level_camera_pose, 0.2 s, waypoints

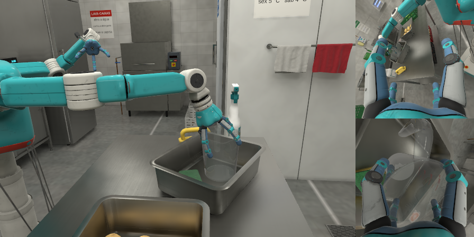R 125 320 712, 42 91 1, 65 -29 -70, 122, tips 0 -70 123, 68 0 123, 0 66 124, -63 0 125. L -414 83 1229, 26 42 -87, -96 0 -28, 126, tips 0 73 123, 73 0 123, 0 -73 123, -73 0 123. Camera 463, -1 32 95, 100 3 0
R531580428542591501565471430122t500500500i500500500m500500500r500500500 L397521557526542413404500472126t500500500i500500500m500500500r500500500

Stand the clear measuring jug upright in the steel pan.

R531585428542591501565471430108t499501501i469505504m498476504r525506502 L396521557526542413404500472126
